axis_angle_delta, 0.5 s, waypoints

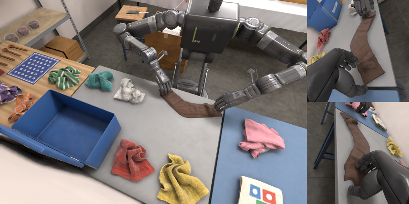R 398 -183 804, 8 10 -99, 60 79 12, 50, tips 15 14 124, 21 80 126, 4 80 125, -13 81 121, -27 82 110. L 478 159 851, 0 0 -100, -26 97 0, 55, tips 14 -12 125, 21 -82 125, 4 -82 126, -13 -82 122, -28 -85 109. Base. Camera 964 -108 1514, -53 -14 -84, -25 97 0

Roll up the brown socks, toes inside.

right position: 0.5 0.6 1.3; rotation: -0.79 0.61 0.00 3.7; gripper: 6.0; thumb: 0.0 -0.5 0.0; index: 0.0 0.4 0.0; middle: 0.0 0.4 0.0; ring: 0.0 0.4 0.0; little: 0.0 0.5 -0.1
left position: 0.0 0.0 0.0; thumb: 0.0 0.0 0.0; index: 0.0 0.0 0.0; middle: 0.0 0.0 0.0; ring: 0.0 -0.1 0.0; little: 0.0 0.0 0.0
base: 0.0 0.0 0.0
